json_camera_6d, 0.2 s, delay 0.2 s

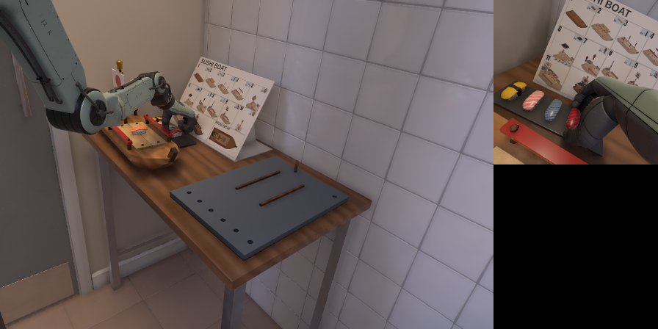R -265 -124 1270, -22 74 63, 75 -28 60, 53, tips 19 20 149, 31 90 150, 8 94 150, -13 49 74. Base. Camera 1372, 10 -88 -46
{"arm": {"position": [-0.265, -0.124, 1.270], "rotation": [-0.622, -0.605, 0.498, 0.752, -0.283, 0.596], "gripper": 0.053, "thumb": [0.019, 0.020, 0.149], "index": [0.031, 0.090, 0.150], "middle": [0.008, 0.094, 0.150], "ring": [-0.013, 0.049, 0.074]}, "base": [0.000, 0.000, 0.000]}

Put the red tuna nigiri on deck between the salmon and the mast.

{"arm": {"position": [-0.262, -0.150, 1.257], "rotation": [-0.622, -0.605, 0.498, 0.752, -0.282, 0.596], "gripper": 0.036, "thumb": [0.019, 0.023, 0.149], "index": [0.030, 0.089, 0.150], "middle": [0.008, 0.090, 0.150], "ring": [-0.013, 0.049, 0.074]}, "base": [0.000, 0.000, 0.000]}
